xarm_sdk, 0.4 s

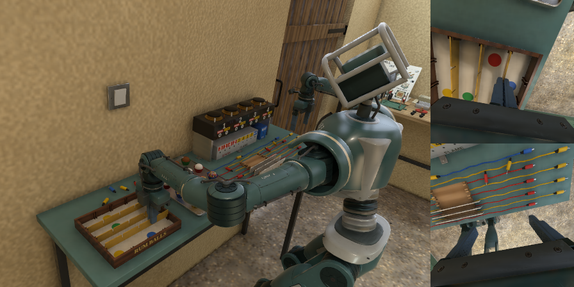R 357 -302 177, 0 -1 -100, 0 -100 1, 110. L 408 503 43, 0 0 -100, -100 0 0, 2. Base. Camera -226 1010 731, 56 -69 -45, -74 -67 10
right.set_servo_cartesian([356.9, -301.9, 177.3, 179.6, 0.2, 0.0])
right.set_gripper_position(850)
left.set_servo_cartesian([408.1, 502.8, 42.9, 179.8, 0.2, -90.2])
left.set_gripper_position(13)
base.move(0.0, 0.0, 0.0)

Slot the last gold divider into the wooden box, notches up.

left.set_servo_cartesian([408.4, 503.4, 34.2, 179.8, 0.2, -90.2])
left.set_gripper_position(0)
base.move(-0.1, 0.0, 0.0)
